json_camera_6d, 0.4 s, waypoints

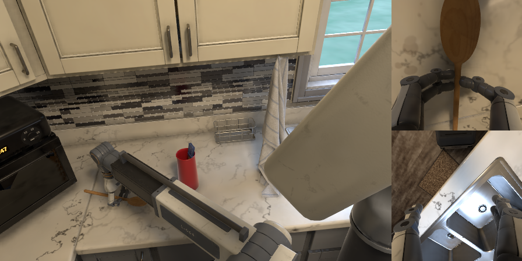R 684 137 943, 7 82 57, -75 -33 57, 126, tips 0 -75 146, 12 74 147, -12 74 147. L -288 272 1110, 11 79 60, -35 60 -72, 5, tips 0 12 127, 12 -10 129, -12 -10 130. Camera 870, -7 -82 -57
{"right": {"position": [0.684, 0.137, 0.943], "rotation": [-0.654, 0.468, -0.594, -0.753, -0.333, 0.567], "gripper": 0.126, "thumb": [0.000, -0.075, 0.146], "index": [0.012, 0.074, 0.147], "middle": [-0.012, 0.074, 0.147]}, "left": {"position": [-0.288, 0.272, 1.110], "rotation": [0.929, 0.129, -0.347, -0.352, 0.596, -0.721], "gripper": 0.005, "thumb": [0.000, 0.012, 0.127], "index": [0.012, -0.010, 0.129], "middle": [-0.012, -0.010, 0.130]}}

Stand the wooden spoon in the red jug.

{"right": {"position": [0.684, 0.137, 0.943], "rotation": [-0.654, 0.468, -0.594, -0.753, -0.334, 0.566], "gripper": 0.126, "thumb": [0.000, -0.075, 0.146], "index": [0.012, 0.074, 0.147], "middle": [-0.012, 0.074, 0.147]}, "left": {"position": [-0.189, 0.165, 1.048], "rotation": [0.872, -0.171, -0.458, -0.133, 0.819, -0.559], "gripper": 0.000, "thumb": [0.000, 0.003, 0.123], "index": [0.012, -0.002, 0.126], "middle": [-0.012, 0.000, 0.125]}}
